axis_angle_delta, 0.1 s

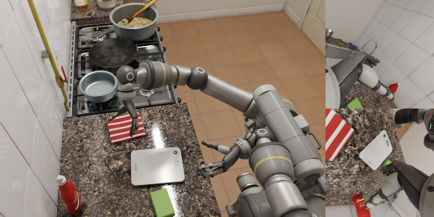R 811 -228 1115, 68 39 -63, -74 42 -53, 81, tips 13 -10 103, 18 89 104, 3 90 105, -11 90 102, -24 88 86. L 570 44 1253, 92 -39 -11, -39 -92 -4, 81, tips 13 10 103, 18 -89 104, 3 -90 105, -11 -90 102, -24 -88 86. Camera 768 501 2011, -11 -66 -75, -98 17 -1

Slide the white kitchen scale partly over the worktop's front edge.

right position: 1.5 1.7 -3.0; rotation: -0.99 0.12 0.00 9.5
